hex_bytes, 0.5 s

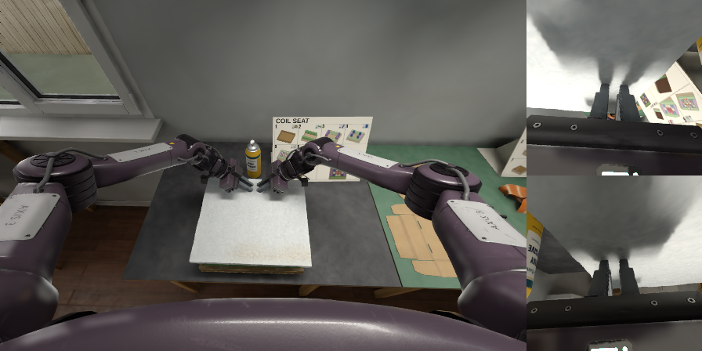R -10 657 423, -66 75 1, -2 0 -100, 14. L -52 657 425, 66 75 -3, 3 0 100, 13. Base. Head 0 54. Camera 816, 0 81 59, 100 0 0

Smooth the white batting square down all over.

B538075437F894B805E03B427F65447F893B810E11800800800800800
